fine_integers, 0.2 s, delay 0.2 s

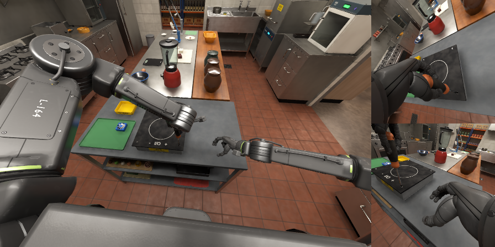R 418 -117 173, -13 51 -85, 97 25 1, 44, tips 12 11 104, 20 67 105, 5 68 105, -8 34 55, -18 33 50. L 463 75 251, -2 -1 -100, -86 -51 3, 24, tips 13 -19 104, 20 -55 105, 6 -57 104, -9 -36 47, -18 -35 43. Base. Head 6 51. Camera 129 6 721, 62 6 -78, 10 -99 0
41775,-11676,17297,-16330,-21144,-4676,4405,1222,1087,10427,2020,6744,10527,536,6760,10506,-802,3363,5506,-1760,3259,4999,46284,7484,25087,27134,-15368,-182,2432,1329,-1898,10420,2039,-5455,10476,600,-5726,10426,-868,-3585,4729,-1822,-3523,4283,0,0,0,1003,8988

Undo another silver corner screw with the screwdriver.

41799,-11702,17297,-16331,-21141,-4666,4430,1202,1075,10416,2018,6761,10527,489,6733,10503,-804,3368,5491,-1790,3307,4951,46402,7546,25046,31091,-4341,-10,919,1424,-3883,9837,1917,-4836,10318,451,-4620,10083,-895,-3510,4697,-1789,-3526,4281,0,0,0,1000,8989
